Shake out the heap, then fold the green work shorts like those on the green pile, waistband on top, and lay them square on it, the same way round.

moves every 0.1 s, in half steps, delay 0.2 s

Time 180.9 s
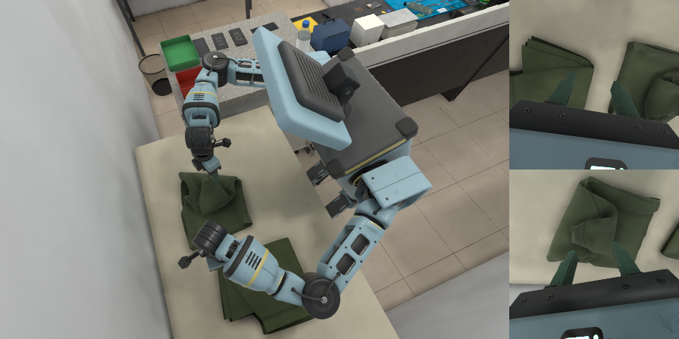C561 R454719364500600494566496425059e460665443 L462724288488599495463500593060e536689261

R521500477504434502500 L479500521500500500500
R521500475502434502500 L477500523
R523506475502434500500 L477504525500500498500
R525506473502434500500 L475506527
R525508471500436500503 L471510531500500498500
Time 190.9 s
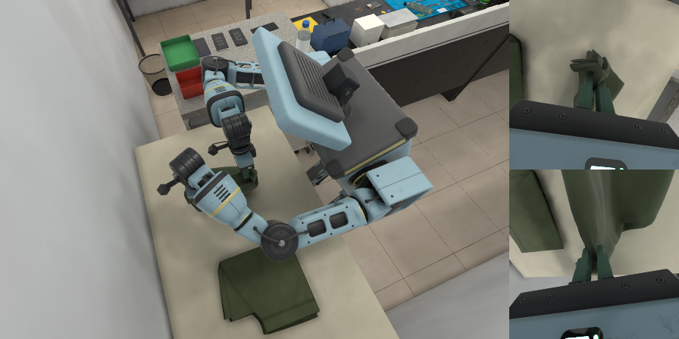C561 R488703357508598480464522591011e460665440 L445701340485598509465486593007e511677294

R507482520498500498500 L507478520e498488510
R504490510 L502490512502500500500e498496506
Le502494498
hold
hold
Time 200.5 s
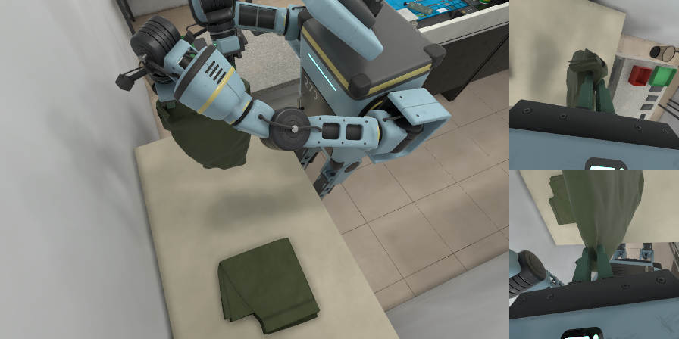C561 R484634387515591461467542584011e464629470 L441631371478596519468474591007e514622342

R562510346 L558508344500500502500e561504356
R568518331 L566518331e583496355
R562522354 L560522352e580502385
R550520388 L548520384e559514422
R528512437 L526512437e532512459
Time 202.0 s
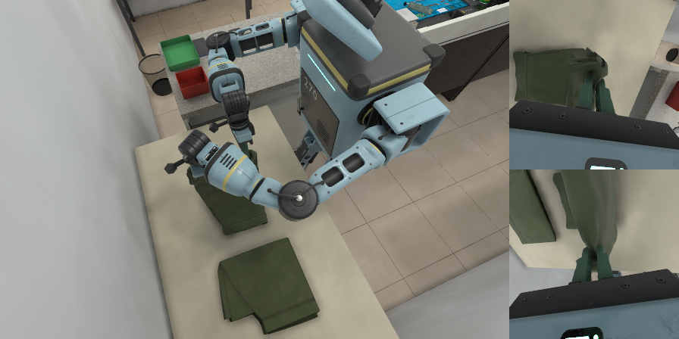C561 R486710379511595471466531589011e464661467 L444708362479596519468475591007e524658313

R489532528 L489530528
L498508506
hold
R500500500
hold
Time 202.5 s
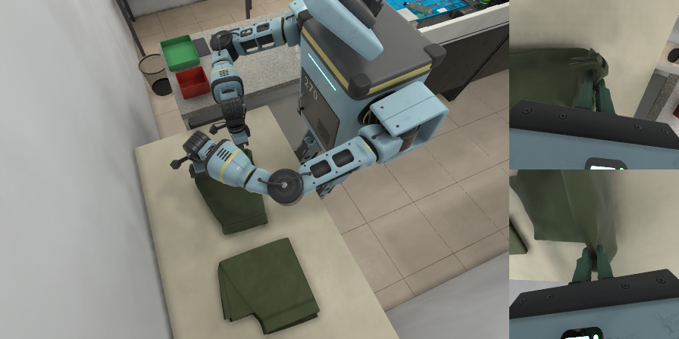C561 R482726391510597476465526590011e466670480 L440724374478596519468475591007e519669327

hold
L498500500
R500500500
L500500500
hold
hold
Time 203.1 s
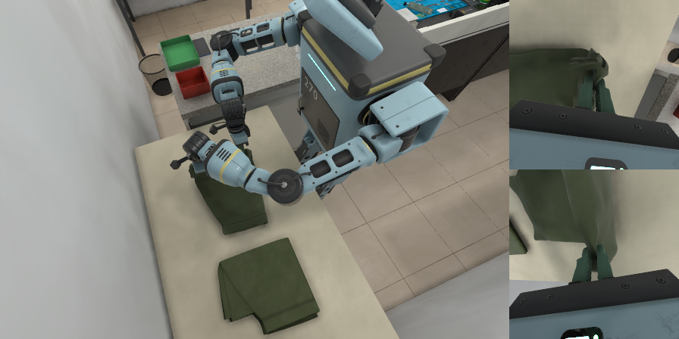C561 R482726391510597476465526590011e466670480 L439724374478596519468474591007e519669327

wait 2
R500500502 L498500502
R495500514502500502500 L494502512502500502500
R491500526 L491502526504500504500
R487498539504500502500 L487502539506500504500
R484498547 L486502547506502504500
R484500547504500500500 L486502547506502504500
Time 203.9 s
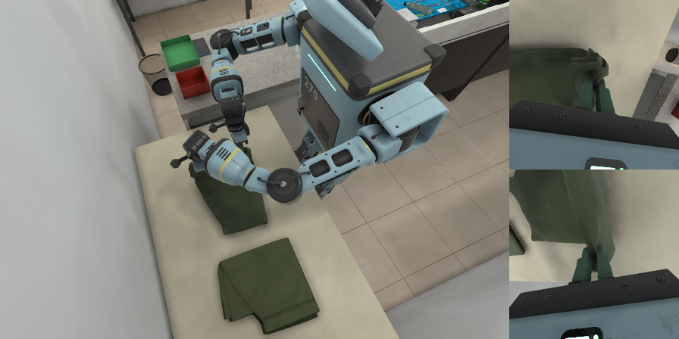C561 R481726394509597477465525590011e466669483 L438724377477595520468473591007e518670329

R488500541504500500500 L486502541506500504500
R491500530504500502500 L489502530506500504500
R493500520 L493500520
R496500510502500500500 L496500510
hold
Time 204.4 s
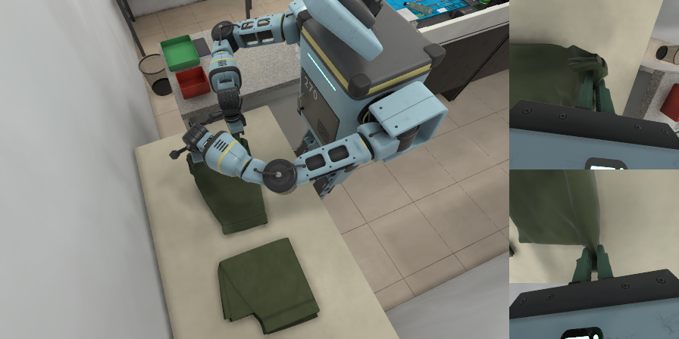C561 R478726404508598480465522591011e467667492 L435725388474593526470467590007e516671337

L500500500
R500500500
hold
R502506502 L500508500
R504524502502500498500e494528500 L502528502502500498500e498536496
R506542502502500496500e486560499 L506550502504500496500e492572488
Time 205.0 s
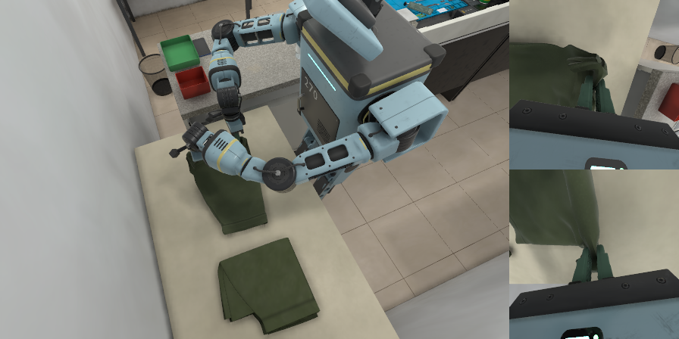C561 R477726406508598481465521591011e467667493 L434725390474593526470466589007e515671338

R504556502502500496500e482582499 L504564500502500496500e489592480
R498550500e484580501 L496548498e487582480
R498540500e486570499 L496534498e487570482
R500536500e486566499 L498532498e489566484
R498532498498500502500e488562498 L498528498500500502500e489560484
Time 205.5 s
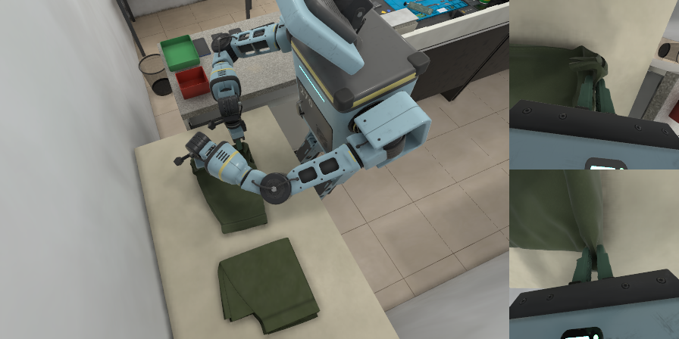C561 R478738407510598482465521591011e464683493 L435739390477593528470466589007e514689335

R496528498e490558498 L496524498500500504500e489554486
R496518498500500502500e488552496 L496514498498500504500e488548488
R496504498500500504500e492534494 L496498498e490528494
hold
L498494500500500502500
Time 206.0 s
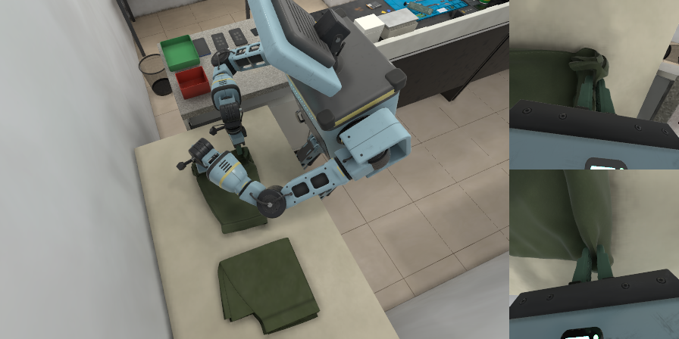C561 R477747407509598481465521591011e461700493 L435746390475593527470466589007e511705331

hold
hold
hold
hold
R497506514 L497508514
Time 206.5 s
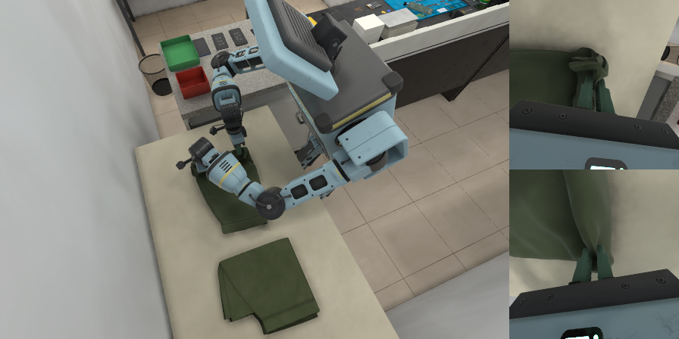C561 R477746406507598481464520591011e461701492 L434745389473593527471466589007e510706331

R491510528 L491512528
R487514539500500500500 L486516543500500498500
R486518545502500500500 L484518551
R484518549 L484520553
R484518549502500502500 L484520551500500500500
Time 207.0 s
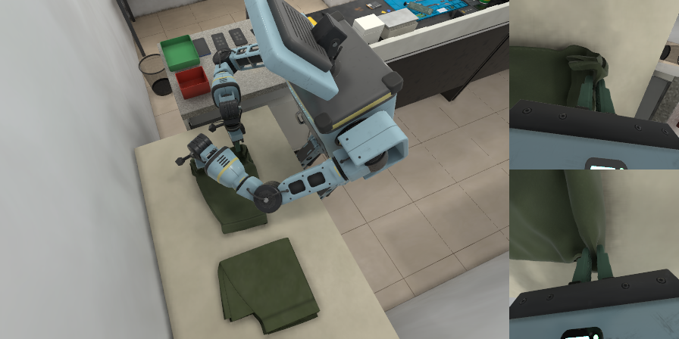C561 R475748413507598481464520591011e462701498 L432748396475593527470466589007e508706336

R486516545 L486518547502500498500
R489514536502500500500 L488514541
R491510528504500500500 L489510532
R493508522 L493508522
L496506510
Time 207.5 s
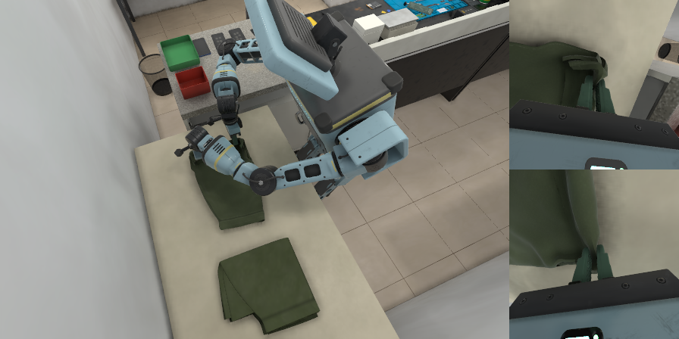C561 R471753424507598483464518592011e467699510 L428753409476593527470466589007e505704351

R500502504
hold
L500500500
hold
R500500500500500500540 L500500502500500500540
R500500500500500500540 L500500500500500500540
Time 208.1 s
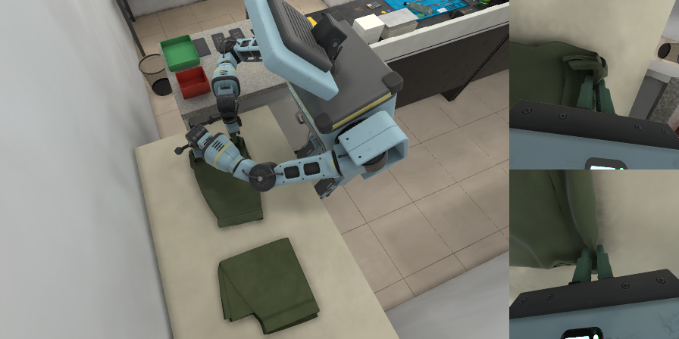C561 R471753427507598484464517592011e468698512 L427754411475593527470466589007e505703354

R500500500500500500538 L500500500500500500539
hold
hold
hold
hold
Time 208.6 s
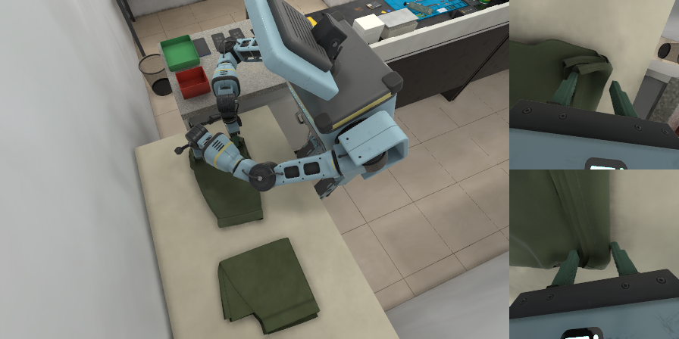C561 R471753427507598484464517592055e468698512 L427754411475593527470466589055e505703354

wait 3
R500500498
hold
hold
R498482504500500500503 L498484504498500498500
R496464508502500502506 L496466506498500498505
R496454508504500502500 L498452506496500498500
R500450504506500502500 L502448502494500498507
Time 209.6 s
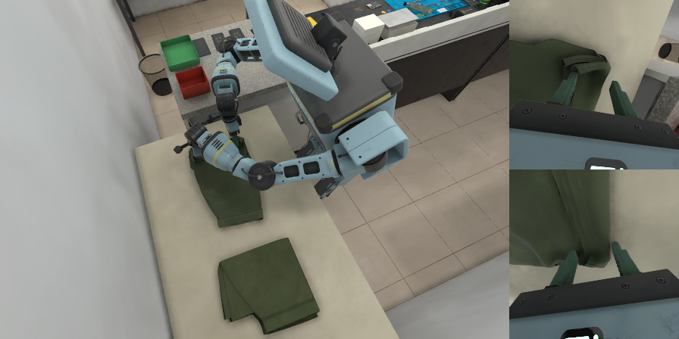C561 R470752427507598484464517592058e468697512 L427752411476593527470467589055e504702355

R504450492506500502500 L504448492492498496500
R509454480504500502505 L507456480490498494500
R515458465506500502500 L513460467488498494500
R520462451506500502500 L518462455486498493505
R524470441506498502500 L522472447488498492500
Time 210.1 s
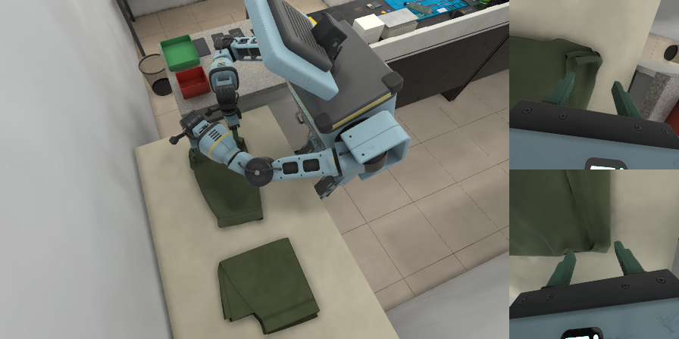C561 R471737425504599489464512593066e464693509 L428738409479596519468475591063e502695355

R526478441506500502504 L522480447488498492500
R526490445506500502500 L520492449488500492500
R524500449504500502500e485496427 L520498453488500494500
R522506449504500502500e483480433 L520506453490498494500
R522510449506500502500e487478432 L520510453490498492503
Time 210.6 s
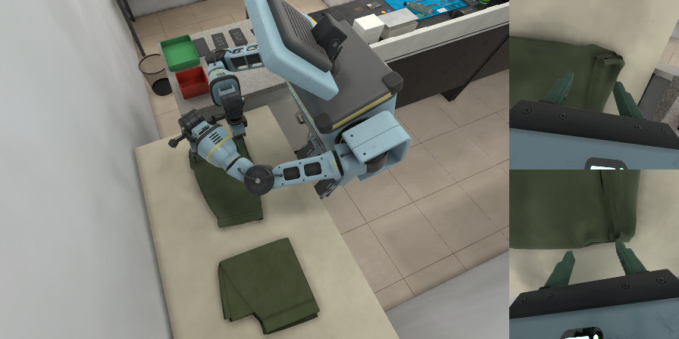C561 R478732410502600495463506593070e456693487 L434732395485599507465488593068e501692346

R520514451504500502500 L518514455490498494500
R516516457504500502500 L517516461492500496500
R515516469 L513518469494500496500
R511512478502500502500 L509514480494500496500
R506508488 L506508490
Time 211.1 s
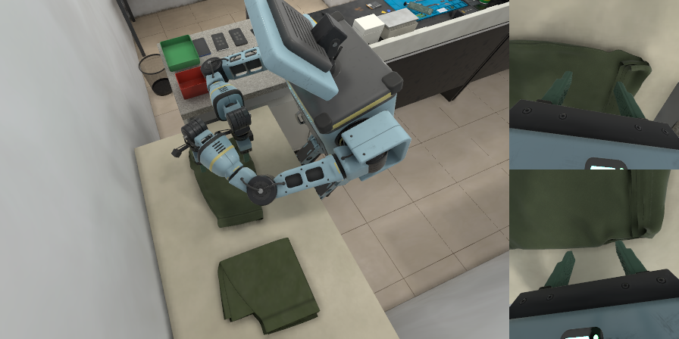C561 R483735397501600499464501593070e454691469 L439735384489599498464498593071e503695338

hold
hold
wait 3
L500498500
hold
hold
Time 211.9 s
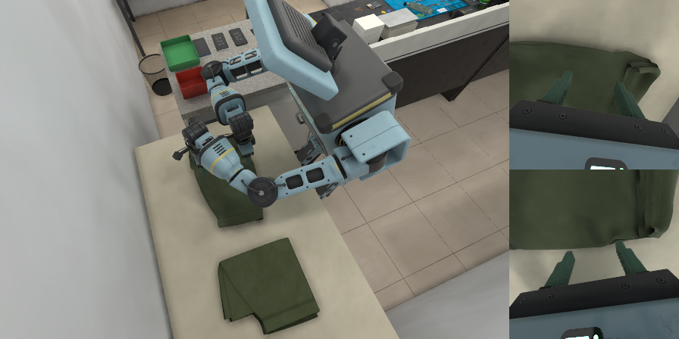C561 R484736395500600500464500593070e454692465 L440737382491599496464500593071e504695336

hold
R496510506500500500503 L496510504
R492520512500502500500 L492520510500502500500
R491530516500504500500 L489530516500504500500
R491534518500506500500 L487534517500506500500
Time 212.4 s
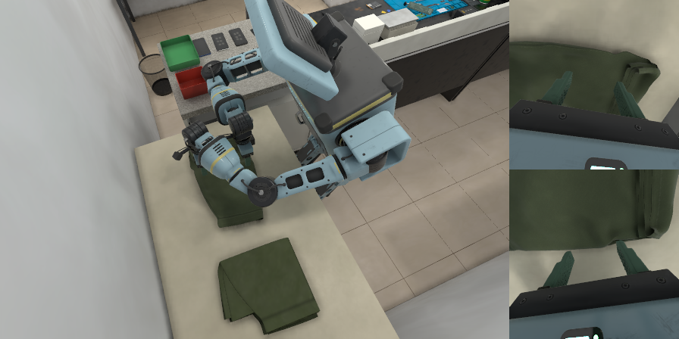C561 R484737395500600500464500593073e454692465 L439737382491599496464500593071e504695337

R493538518500506500500 L489538514500506500500
R493538514500506500500 L492538512500506500500
R494538508500506500500 L494538508498506500500
R498538504500506500500 L496538506498506500500
R498540504 L498540504
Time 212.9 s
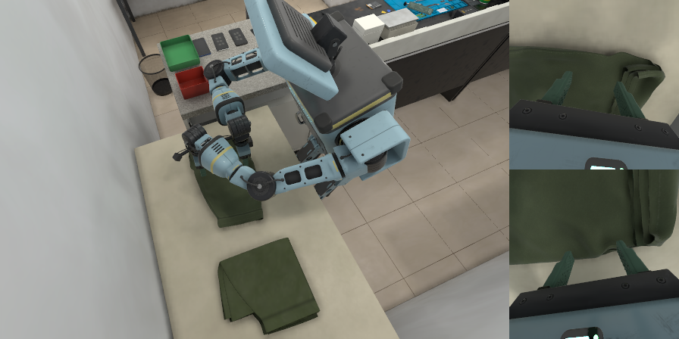C561 R481748400500600500469500595073e456696472 L436748386491600496469501595071e503698343

R498540502 L500540500
R500536500 L500536500
R500532500 L500530502
R500526500 L500524500
R500518500 L500518500
